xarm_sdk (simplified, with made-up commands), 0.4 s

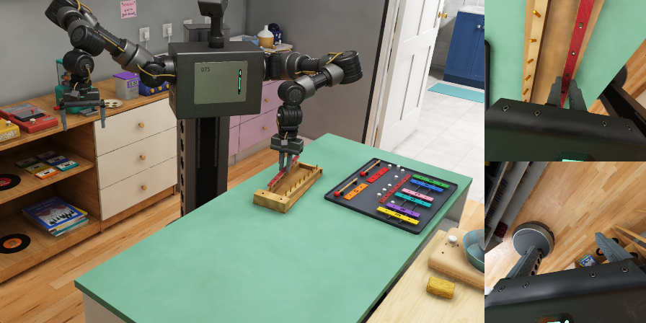R 350 -528 1026, 0 0 -100, 0 -100 0, 110. L 455 163 847, 0 0 -100, -69 -72 0, 15. Base. Camera 1994 -528 1688, -85 29 -44, 30 95 5
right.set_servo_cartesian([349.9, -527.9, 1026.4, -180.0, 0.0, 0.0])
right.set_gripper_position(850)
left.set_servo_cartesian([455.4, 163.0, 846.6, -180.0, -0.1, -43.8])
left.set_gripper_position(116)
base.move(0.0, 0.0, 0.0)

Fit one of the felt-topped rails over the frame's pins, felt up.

right.set_servo_cartesian([349.8, -527.9, 1026.5, -180.0, 0.0, 0.0])
left.set_servo_cartesian([454.0, 163.0, 836.6, -180.1, -0.2, -43.9])
left.set_gripper_position(0)
